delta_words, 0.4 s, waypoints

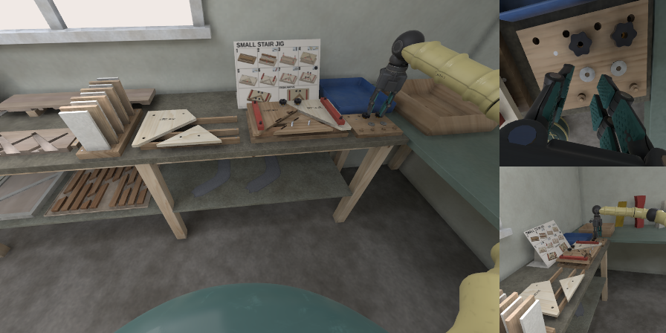R 528 414 754, 0 100 0, 92 0 -38, 34. Base. Head -2 45. Camera 494, 0 71 71, 100 0 0

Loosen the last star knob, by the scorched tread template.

R left 39 up 24 away 11 cw 17 open 5 B500500500
